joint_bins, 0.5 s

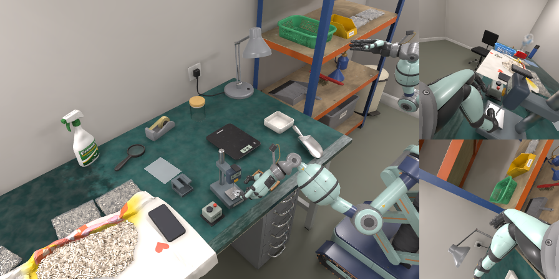R joints 48 14 -18 134 16 -90 125, 555 -90 376, 61 79 4, 77 -58 -26, 96, tips 15 -12 123, 21 106 124, 4 106 125, -13 107 122. L joints 7 46 22 100 -3 -83 118, 489 712 91, 72 33 -62, 45 -89 5, 26, tips 16 -18 106, 16 -75 108, 6 -44 74, -10 -40 66. Torso joints 259. Camera -94 1339 1072, 58 -48 -65, -66 -75 -4

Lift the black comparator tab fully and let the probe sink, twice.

128 128 128 128 128 128 128 255 128 128 128 128 128 128 128 128 128 128 128 128 102 111 161 154 127 182 147 71 128 128 128 128 128 128 128 128 128 128 128 128 128
